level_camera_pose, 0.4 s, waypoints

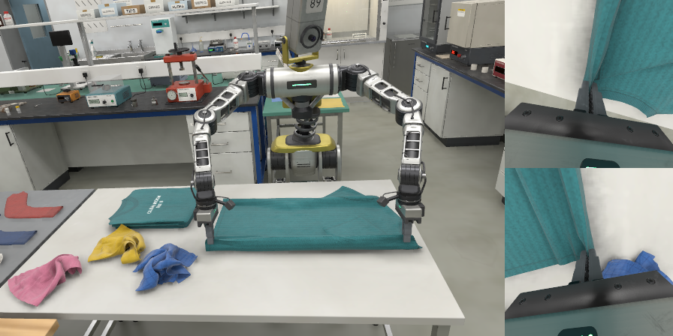R -203 731 1017, -1 99 -15, -9 -15 -98, 3. L 428 731 957, -2 99 -15, 9 15 98, 4. Base. Camera 1571, -4 42 91, 100 8 0
R449683504499599485491485402003 L607683489498599485509515598004 B500500500

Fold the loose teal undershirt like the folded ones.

R449687502499599486491486401001 L607687487499599486509514599000
